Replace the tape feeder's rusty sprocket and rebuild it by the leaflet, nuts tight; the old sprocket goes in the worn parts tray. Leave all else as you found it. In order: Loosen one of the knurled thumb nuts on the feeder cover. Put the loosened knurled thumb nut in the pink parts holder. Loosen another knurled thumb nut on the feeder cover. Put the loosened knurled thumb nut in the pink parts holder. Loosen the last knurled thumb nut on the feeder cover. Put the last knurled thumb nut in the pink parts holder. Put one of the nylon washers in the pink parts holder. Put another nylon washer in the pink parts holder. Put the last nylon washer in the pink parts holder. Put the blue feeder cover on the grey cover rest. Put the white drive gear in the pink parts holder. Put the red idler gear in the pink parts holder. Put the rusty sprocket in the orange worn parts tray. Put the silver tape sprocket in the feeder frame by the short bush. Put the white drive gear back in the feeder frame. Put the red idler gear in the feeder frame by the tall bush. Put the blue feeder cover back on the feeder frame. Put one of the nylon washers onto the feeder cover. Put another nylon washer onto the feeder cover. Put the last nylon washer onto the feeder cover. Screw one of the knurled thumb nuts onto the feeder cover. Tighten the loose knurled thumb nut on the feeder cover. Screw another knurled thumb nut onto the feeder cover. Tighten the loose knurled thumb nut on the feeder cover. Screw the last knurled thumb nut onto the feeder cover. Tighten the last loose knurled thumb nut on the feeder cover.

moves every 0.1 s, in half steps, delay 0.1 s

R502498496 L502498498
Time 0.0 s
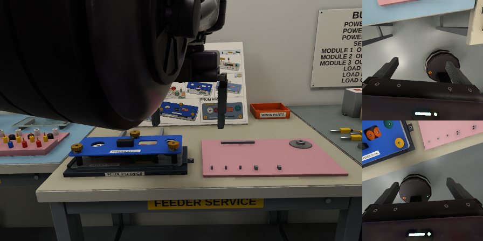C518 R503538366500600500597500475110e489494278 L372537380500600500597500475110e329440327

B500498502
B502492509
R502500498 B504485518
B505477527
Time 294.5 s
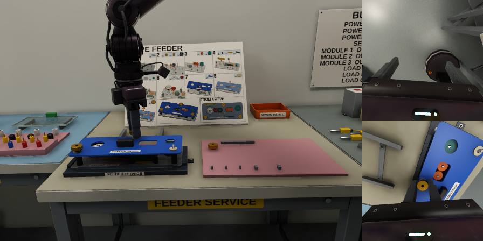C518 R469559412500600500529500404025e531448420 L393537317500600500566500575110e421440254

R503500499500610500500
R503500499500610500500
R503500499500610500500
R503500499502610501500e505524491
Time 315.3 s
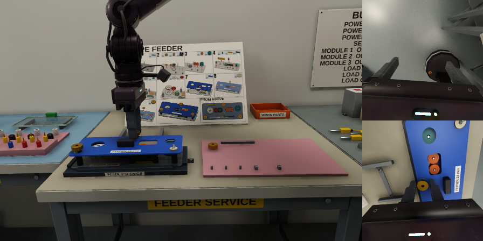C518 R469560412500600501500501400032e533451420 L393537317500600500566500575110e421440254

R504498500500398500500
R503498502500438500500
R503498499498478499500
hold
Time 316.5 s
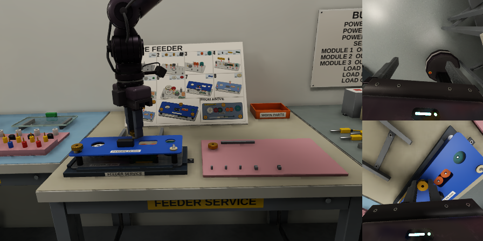C518 R469560413500600500564500423024e530446420 L393537317500600500566500575110e421440254

R503498499500546500500
R503498499500588500500
R503498499500606500500
R503498499500608500500
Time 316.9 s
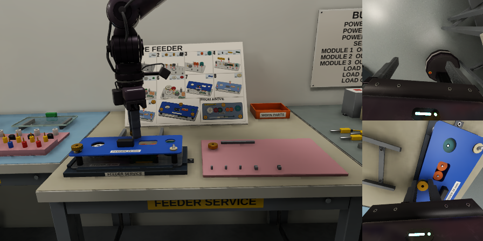C518 R469560412500600500525500403024e531449420 L393537317500600500566500575110e421440254

R502498501499610502500
R502498501500610500500
R502498501500610500500
R502498501502610501500
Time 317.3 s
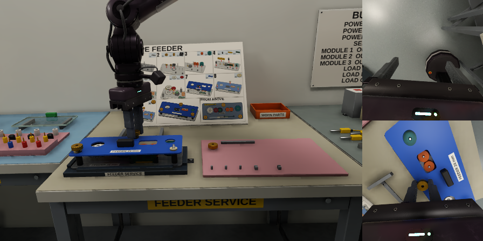C518 R469560412500600500445500416024e535455419 L393537317500600500566500575110e421440254

R502498501502610501500
R502498501500610500500e501516491
R503498502500610500500
R503498502502608501500
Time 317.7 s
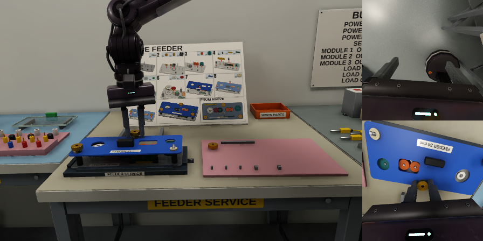C518 R469560412500600500401500485024e537460418 L393537317500600500566500575110e421440254

R503498502502608501500
R503498502500610500500
R503498502500610500500
R506498501500610500500
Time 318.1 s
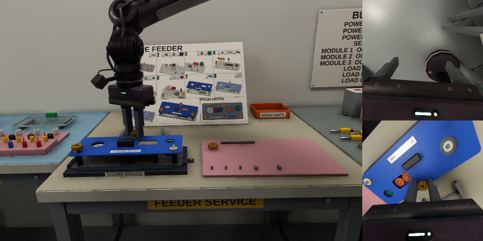C518 R469560412500600500422500563024e539466416 L393537317500600500566500575110e421440254

R506498501500610500500
R504498500500610500500
R504498500500610500500
R504498500500608500500
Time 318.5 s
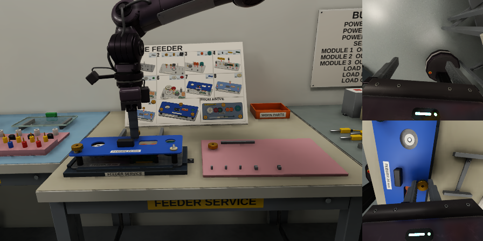C518 R469560412500600500484500599024e541471413 L393538317500600500566500575110e421440254

R506498499500608500500
R506498499500610500500
R506498499500610500500
R506498499500602500500
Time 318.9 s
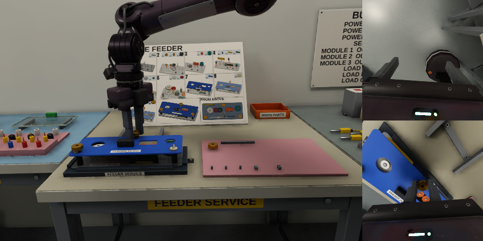C518 R469560413500600500570500571024e543476410 L393538317500600500566500575110e421440254

R506498499500562500500
R506498499500522500500
hold
hold
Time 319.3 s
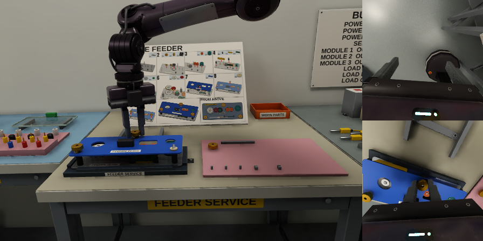C518 R469560413500600500592500539024e543478407 L393537317500600500566500575110e421440254

R504498498500498500510
R504498498500498500508
hold
hold
R503498499500490500500
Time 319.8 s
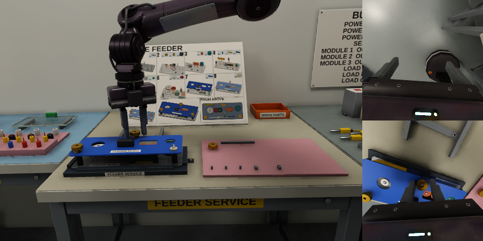C518 R470560413500600500592500539033e543478407 L393537317500600500566500575110e421440254

R501498498500452500500e491484511
R503498499500412500500
R503498502500394500500
R504500500500392500500
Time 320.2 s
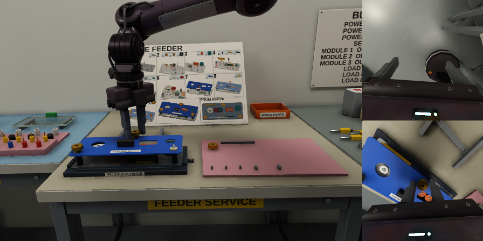C518 R469560412500600500566500576032e543476409 L393538317500600500566500575110e421440254

R503498499500392500500
R503498499500390500500
R503498499500390500500
R503498499500390500500
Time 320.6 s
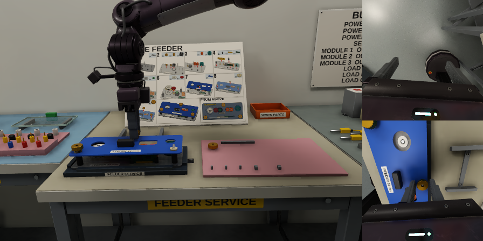C518 R469560412500600500488500599032e541472412 L393537317500600500566500575110e421440254

R503498499500390500500
R503498499500390500500
R503498499500392500500e484472511
R504498500500392500500
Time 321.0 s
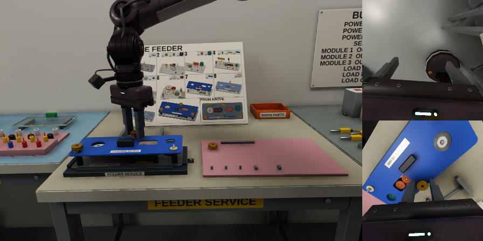C518 R469560412500600500425500566032e540467415 L393537317500600500566500575110e421440254

R504498500500390500500
R503498499500390500500
R503498499500390500500
R503498499500390500500
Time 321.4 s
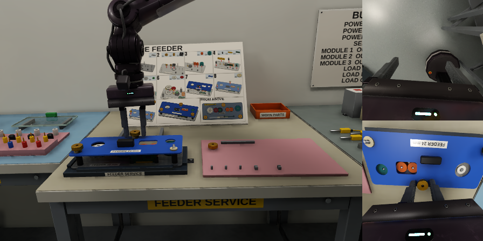C518 R469560412500600500402500479032e538461418 L393537317500600500566500575110e421440254

R503498499500390500500
R503498499500390500500
R503498499500392500500
R504498500500392500500
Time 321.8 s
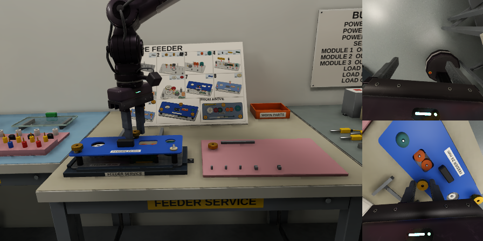C518 R469560412500600501450501413032e535456419 L393537317500600500566500575110e421440254

R503498499500390500500
R503498499500390500500e475468499
R504498500498392499500
R503498502500398500500
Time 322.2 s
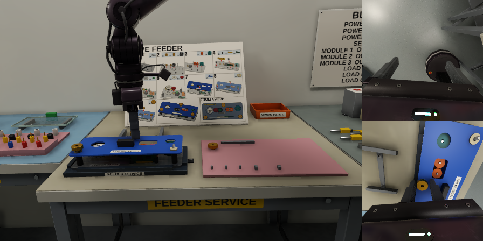C518 R469560412500600500531500405032e532450420 L393537317500600500566500575110e421440254

R503498499500436500500
hold
hold
hold
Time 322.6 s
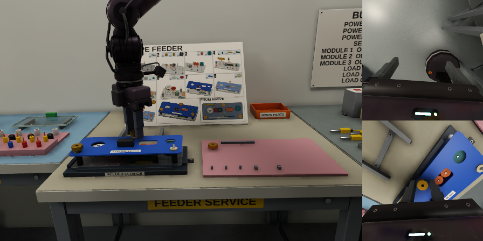C518 R469560412500600500564500423032e529446420 L393537317500600500566500575110e421440254

R504500500500500500468
hold
R503498499
hold
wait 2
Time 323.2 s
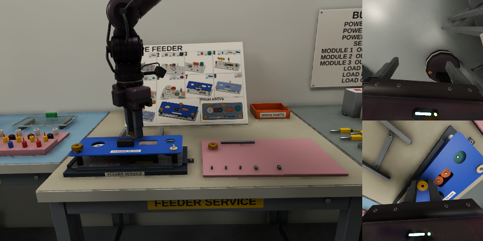C518 R469560412500600500564500423025e529446420 L393537317500600500566500575110e421440254

R503498499499526502500
R503498499499570502500
R503498499500598500500
R503498499500608500500
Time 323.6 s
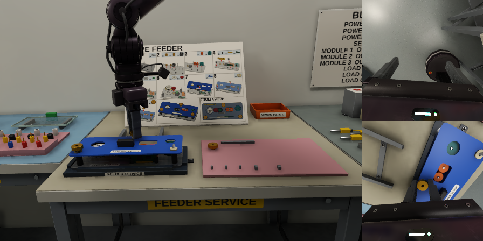C518 R469560412500600500535500406025e531448420 L393537317500600500566500575110e421440254

R503498499499610502500
R503498499499610502500
R503498499500608500500
R503498499500608500500
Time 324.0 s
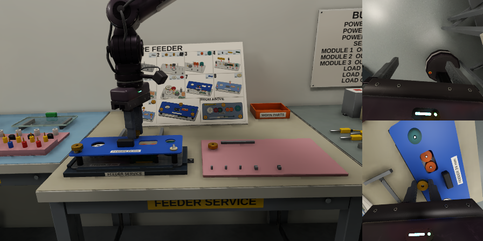C518 R469560412500600500463500407025e534454419 L393537317500600500566500575110e421440254

R502498501500610500500
R502498501500610500500
R503498502502610501500
R503498502500608500500
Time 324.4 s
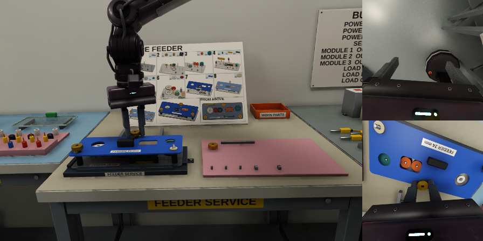C518 R469560412500600500403500474025e537460418 L393537317500600500566500575110e421440254

R504498500500608500500
R504498500500610500500
R504498500500610500500
R504498500500608500500e498514487
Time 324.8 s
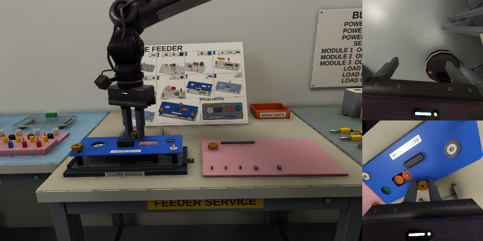C518 R469560412500600500416500554025e540466416 L393538317500600500566500575110e421440254

R504498500500608500500
R504498500500610500500
R504498500500610500500
R504498500500610500500
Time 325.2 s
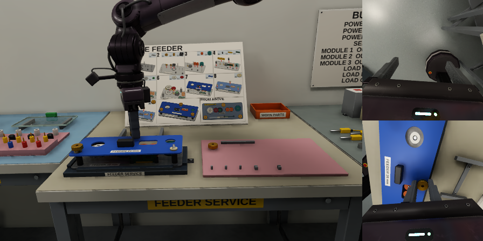C518 R469560412500600500473500596025e541470413 L393538317500600500566500575110e421440254

R504498500500610500500
R504498500500610500500
R503498499500610500500
R502500501500610500500
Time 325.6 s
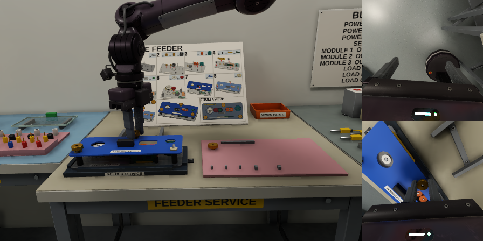C518 R469560412500600500561500580025e542475410 L393537317500600500566500575110e421440254

R502500501500588500500
R504500500500546500500
hold
hold
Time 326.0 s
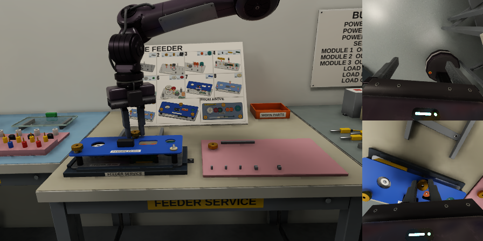C518 R469560413500600500591500541025e543478407 L393537317500600500566500575110e421440254

R504500500500500500511
hold
hold
hold
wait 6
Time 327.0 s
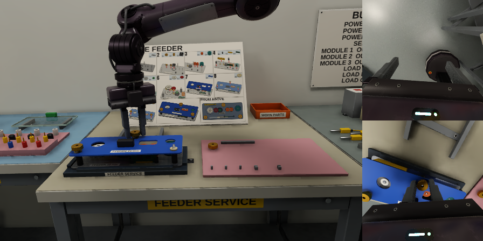C518 R469560413500600500591500541035e543478407 L393537317500600500566500575110e421440254

R504492498500498500500
R507472497500486500500
R514454500501468503500e507474530
R538458503501438503500e529452556
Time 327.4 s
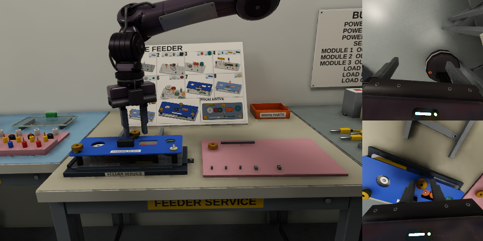C518 R470558412501600500589499545036e543478408 L393537317500600500566500575110e421440254

R567472506500412500500e545436568
R580486505499400497500e549424566
R583494502498398499500e547428553
R583498502498398499500e555446536
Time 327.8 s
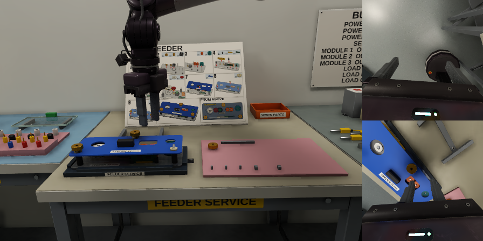C518 R481552413500600501549499587036e553465421 L393537317500600500566500575110e421440254

R582500501500398500500
R579500502500398500500
R579500502500396500500
R578506504500396500500
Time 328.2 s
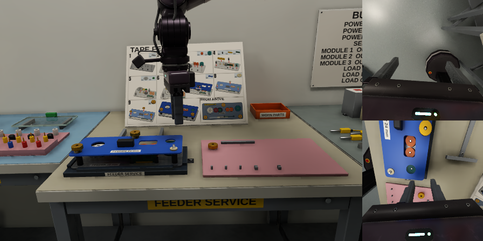C518 R499552414500600500473500596036e567455427 L393537317500600500566500575110e421440254

R576516502500398500500
R567532502500398500500
R556546501500400500500
R537552502500416500500
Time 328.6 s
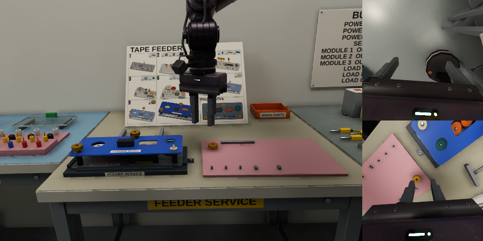C518 R515555414500600500413500549036e580451428 L394537317500600500566500575110e421440254

R519548500500436500500
R506530499502464501500
hold
hold
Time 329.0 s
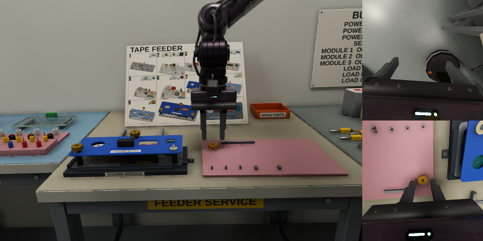C518 R520565414500600500400500503036e581453427 L393537317500600500566500575110e421440254

R503498499500500500500
hold
R501502498
R501514498
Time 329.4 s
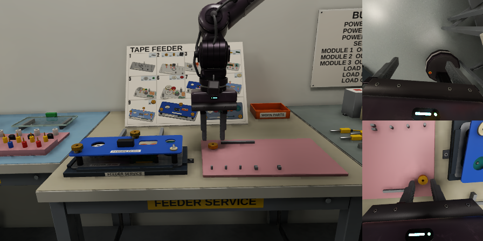C518 R520565414500600500400500502036e581453427 L393537317500600500566500575110e421440254

R502528497
R502528497
R503520499
R503510499
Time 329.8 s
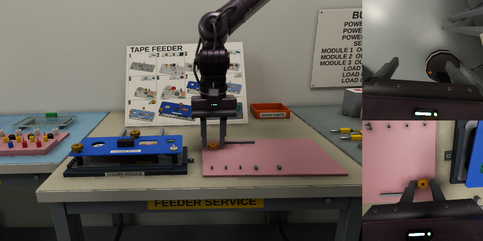C518 R520570414500600500400500503036e579455426 L393537317500600500566500575110e421440254

hold
hold
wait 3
R498500499
hold
